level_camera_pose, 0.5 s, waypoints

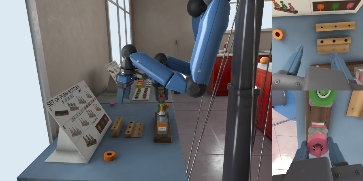R 132 355 1148, 0 100 0, -99 0 -15, 45. L -76 289 948, -20 98 7, 35 0 94, 66. Base. Camera 499, -1 26 97, 100 5 0
R533589537500600500401500485045 L481572487480598507535500594066 B500500500

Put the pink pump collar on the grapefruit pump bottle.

R533591537500600500401500485031
